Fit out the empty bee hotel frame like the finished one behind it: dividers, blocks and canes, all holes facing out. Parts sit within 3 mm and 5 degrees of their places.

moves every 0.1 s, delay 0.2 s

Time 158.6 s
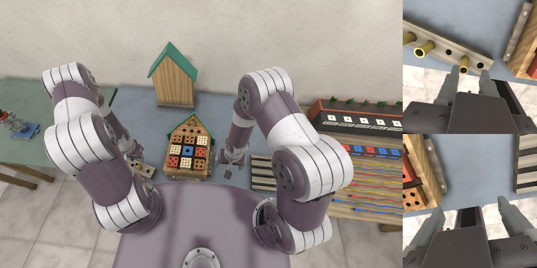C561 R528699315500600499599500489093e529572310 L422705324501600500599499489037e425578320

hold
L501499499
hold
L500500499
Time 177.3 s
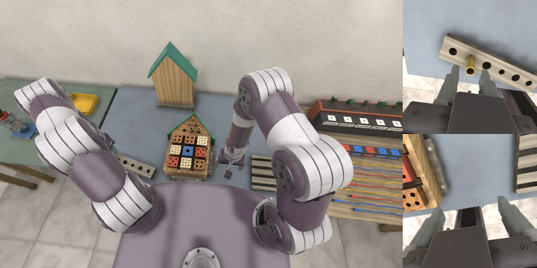C561 R528700315500600499599500489093e530572310 L388709335500600500599500488037e406586316

L502509496
L502513497
L502515498
L501513499
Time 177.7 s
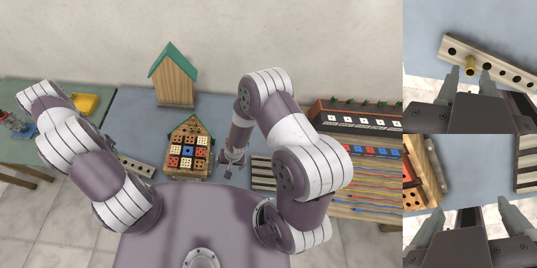C561 R528700315500600499599500489093e530572310 L388711335500600499599500489037e405588317

L501508499
hold
hold
L501499499500500500463
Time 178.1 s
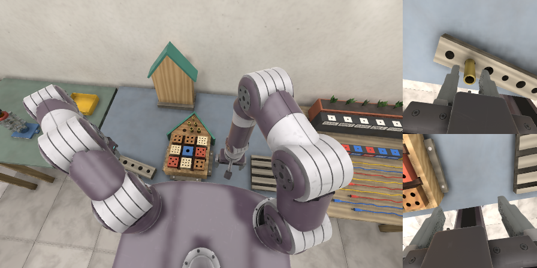C561 R528700315500600499599500489093e530572310 L389717335500600499599499489037e404593318

L501499499
hold
hold
L501497499
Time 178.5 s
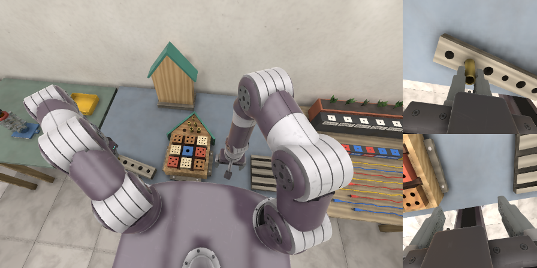C561 R528700315500600499599500489093e530572310 L389717335501600499599499489018e404593318

L501488499
L501477499
L501463498
L502453499
L509451502
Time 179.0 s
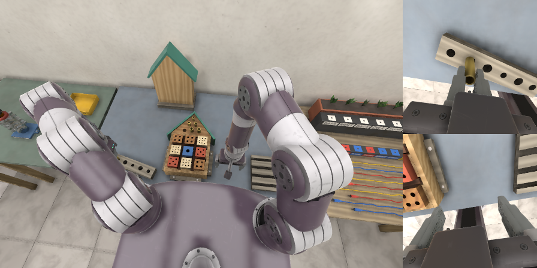C561 R528700315500600499599500489093e530572310 L389712335500600499599500489018e405589317

L519457507
L533470514
L545483520
L550491522
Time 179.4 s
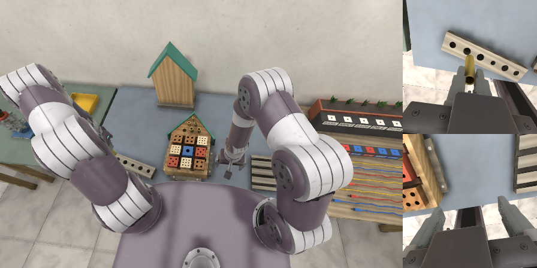C561 R528700315500600499599500489093e530573311 L392693336500600500599500489018e412572314

L551493523
L552495522501500499500
L552497522
L552498522
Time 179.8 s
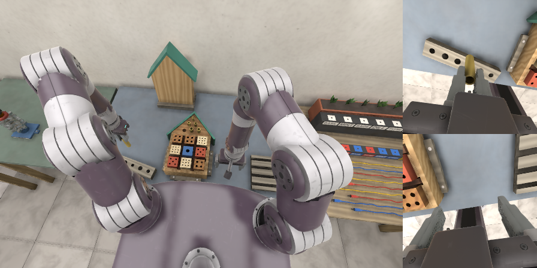C562 R528700315500600499599500489093e529572310 L412688345499600499599500489018e426567319

L552498522
L552499522
L552500522
L552501523
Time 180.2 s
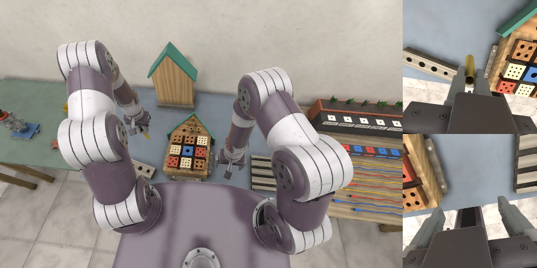C561 R528700315500600499599500489093e529572310 L433687355499600499599501489018e440567324

L552502522
L552504522
L550507521
L542515518
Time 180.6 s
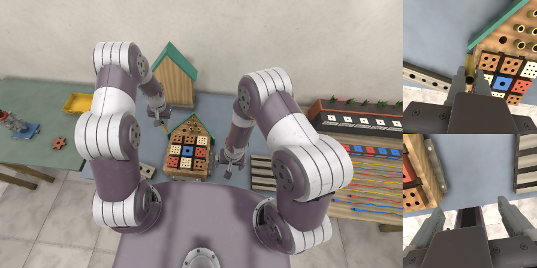C561 R528700315500600499599500489093e529572310 L455687365499600499599501489018e455570329

L531523513
L516524507
L505519502
L501510499
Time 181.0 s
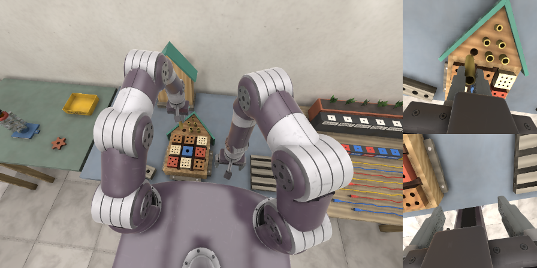C561 R527700315500600499599500489093e529572310 L472694373499600499599501489018e465580333

L500503498
hold
hold
L500500499
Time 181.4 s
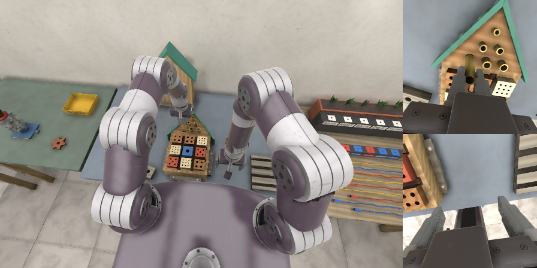C562 R528700315500600499599500489093e529572310 L474699373500600500599500489018e467584335

L500501498500500499500
L500502498
L500503499
L500504499
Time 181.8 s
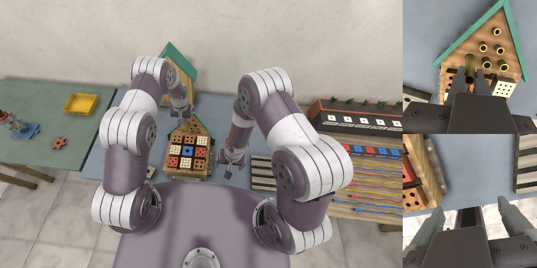C562 R527700315500600499599500489093e529572310 L474700373501600500599499489018e466584335

L500504499
hold
L500500499
hold
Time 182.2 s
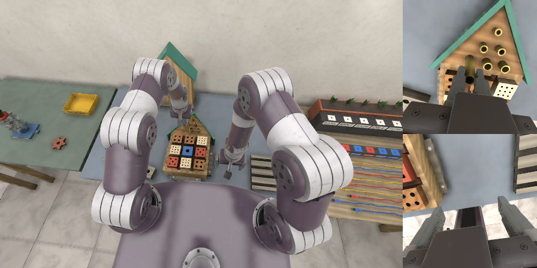C562 R527700315500600499599500489093e529572310 L474702373501600500599499489018e466586335

hold
L500506499
L500514499
L500521499
L500525499
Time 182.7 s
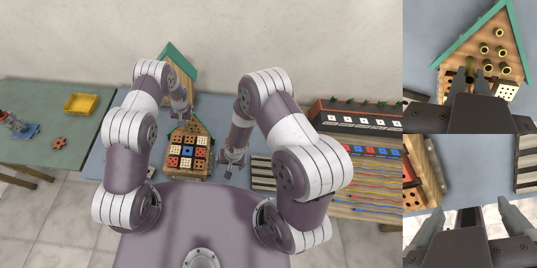C561 R527700315500600499599500489093e529572310 L474704373501600499599499489018e466587336

L500522499
L500515499
L500508499
L500504498500500500510
